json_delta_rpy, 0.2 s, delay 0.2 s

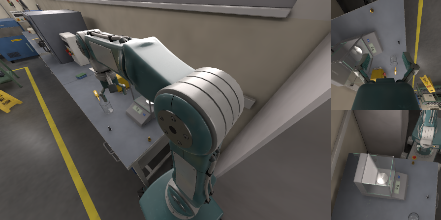R 428 79 362, 0 0 -100, 0 100 0, 70. Camera 8 110 664, 57 -39 -72, -56 -83 0

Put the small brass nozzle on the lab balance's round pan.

{"arm": {"position": {"x": -2.7, "y": -2.3, "z": -7.7}, "rotation": {"roll": 1.1, "pitch": 1.1, "yaw": -2.5}}}
